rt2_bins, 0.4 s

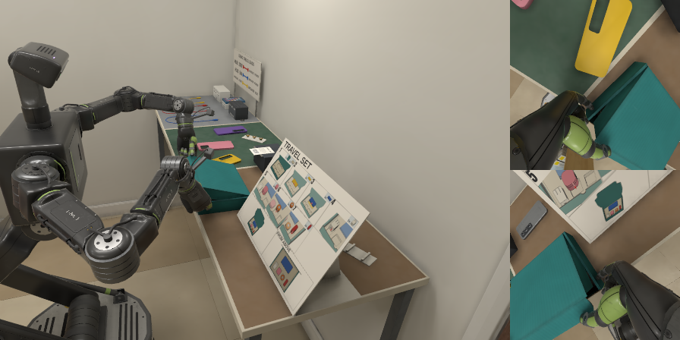R 449 -109 68, 5 86 -52, 51 -47 -72, 48, tips 15 5 125, 14 93 125, 6 43 73, -10 40 65, -21 40 59. L 466 126 74, -7 -92 -38, -11 -37 92, 52, tips 15 -1 125, 14 -93 125, 7 -44 74, -10 -40 66, -22 -39 60. Base. Camera 310 -1076 680, 28 84 -47, 96 -29 6

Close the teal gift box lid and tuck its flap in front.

0 128 128 128 128 128 128 172 128 128 128 128 127 128 128 128 127 128 128 127 128 128 128 128 128 128 128 128 128 181 128 122 128 128 134 127 128 127 125 128 128 126 128 128 126 128 128 128
